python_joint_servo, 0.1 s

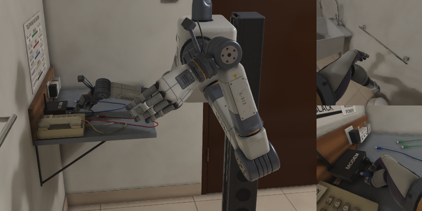R joints 10 20 -11 101 -21 -76 111, 601 -354 807, 64 8 -76, 13 -99 0, 3, tips 15 34 124, 16 60 125, 7 44 66, -10 42 58, -21 40 53. L joints -30 40 104 137 87 -101 75, 242 501 1167, 72 -39 -58, -43 -90 8, 96, tips 15 12 123, 21 -106 124, 4 -106 125, -13 -107 122, -28 -104 102. Torso joints 686. Base. Camera 202 1430 1499, 0 -94 -35, -100 0 -2
right.servo_j([0.183, 0.356, -0.198, 1.755, -0.360, -1.321, 1.934])
right.gripper.move(0.003)
right.move_thumb(0.015, 0.034, 0.124)
right.move_index(0.016, 0.060, 0.125)
right.move_middle(0.007, 0.044, 0.066)
right.move_ring(-0.010, 0.042, 0.058)
right.move_little(-0.021, 0.040, 0.053)
left.servo_j([-0.519, 0.703, 1.823, 2.397, 1.525, -1.758, 1.303])
left.gripper.move(0.096)
left.move_thumb(0.015, 0.012, 0.123)
left.move_index(0.021, -0.106, 0.124)
left.move_middle(0.004, -0.106, 0.125)
left.move_ring(-0.013, -0.107, 0.122)
left.move_little(-0.028, -0.104, 0.102)
torso.move(0.686)
base.move(0.000, 0.000, 0.000)

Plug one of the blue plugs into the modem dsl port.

right.servo_j([0.182, 0.357, -0.197, 1.755, -0.358, -1.320, 1.933])
right.gripper.move(0.000)
right.move_thumb(0.016, 0.037, 0.123)
right.move_index(0.017, 0.055, 0.124)
right.move_ring(-0.010, 0.042, 0.059)
